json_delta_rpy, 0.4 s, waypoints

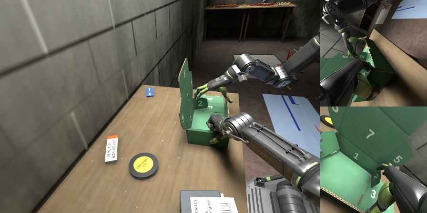R 477 -116 867, 5 2 -100, 100 8 5, 96, tips 15 -34 108, 21 123 113, 5 132 109, -13 120 113, -28 116 94. L 459 105 843, 41 -10 -90, 1 99 -11, 33, tips 15 -25 124, 24 -74 125, 7 -71 124, -10 -42 63, -22 -39 56. Base. Camera 471 654 1356, 28 -78 -56, -95 -30 -6

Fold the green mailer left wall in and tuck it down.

{"right": {"position": {"x": -1.6, "y": -1.0, "z": -5.1}, "rotation": {"roll": -0.2, "pitch": 1.3, "yaw": 0.0}, "thumb": {"thumb_x": -0.3, "thumb_y": 0.9, "thumb_z": 0.6}, "index": {"index_x": 0.0, "index_y": -1.2, "index_z": 0.0}, "middle": {"middle_x": -0.8, "middle_y": -7.3, "middle_z": 3.9}, "ring": {"ring_x": -0.1, "ring_y": 0.0, "ring_z": 0.1}, "little": {"little_x": -0.4, "little_y": 1.1, "little_z": -1.0}}, "left": {"position": {"x": -0.1, "y": 5.9, "z": -7.0}, "rotation": {"roll": -15.3, "pitch": -1.4, "yaw": -6.5}, "grip": 0.15, "thumb": {"thumb_x": 0.1, "thumb_y": -10.6, "thumb_z": -2.1}, "index": {"index_x": -1.0, "index_y": 6.4, "index_z": -1.0}, "middle": {"middle_x": 0.0, "middle_y": 2.3, "middle_z": -0.1}, "ring": {"ring_x": 0.2, "ring_y": 1.0, "ring_z": 0.3}, "little": {"little_x": 0.2, "little_y": -0.3, "little_z": -0.6}}, "base": {"forward": -0.1, "left": -0.2, "turn_left": 0.0}}
